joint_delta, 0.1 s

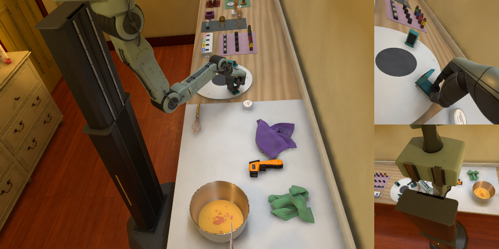R joints -60 8 87 -6 -58 10, 359 485 37, 0 0 -100, 62 78 0, 12, tips 20 35 148, 20 78 150, 8 54 76, -14 51 67. Torso joints 834. Base. Camera 567 -818 1074, -27 67 -70, 96 25 -14

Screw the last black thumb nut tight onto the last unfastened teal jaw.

R500500499500500500501t500496500i500504500m500500503r500499502 B500500500
